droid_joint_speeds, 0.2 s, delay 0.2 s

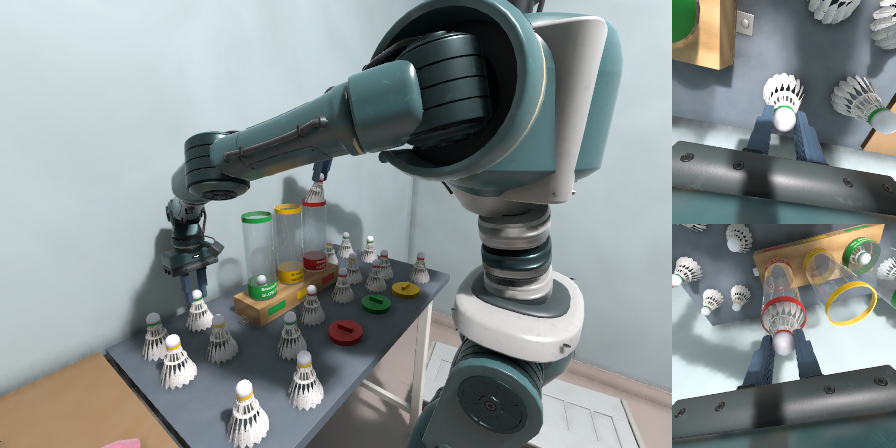R joints 83 31 -74 104 -110 97 -113, 497 -96 340, 30 1 -95, -4 100 0, 24. L joints 74 20 -106 37 -82 66 -161, 602 252 82, 0 1 -100, -1 100 1, 24. Torso joints 483. Base. Camera -77 565 461, 59 -76 -29, -79 -61 0

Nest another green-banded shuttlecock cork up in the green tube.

[-0.15, -0.30, -0.10, -0.90, 0.28, 0.00, -0.51, 0.82, 0.14, 0.17, -0.03, 0.35, -0.04, 0.05, 0.18, 0.81, 0.000, 0.000, 0.000, 0.00]
